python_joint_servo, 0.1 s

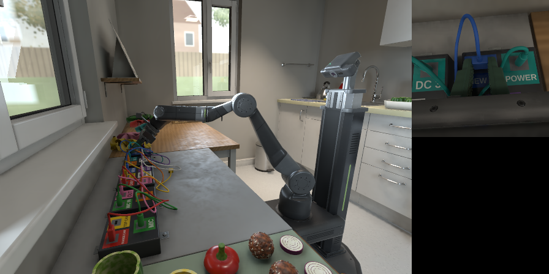R joints 19 44 43 17 49 -25, 793 -262 813, 72 -1 -69, 0 -100 1, 19. Torso joints 96. Base. Camera 712 714 1103, -27 -93 -25, -96 28 -2
arm.servo_j([0.328, 0.768, 0.756, 0.302, 0.864, -0.434])
arm.gripper.move(0.019)
torso.move(0.096)
base.move(0.000, 0.000, 0.000)

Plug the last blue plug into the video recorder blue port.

arm.servo_j([0.328, 0.766, 0.757, 0.302, 0.865, -0.434])
arm.gripper.move(0.030)
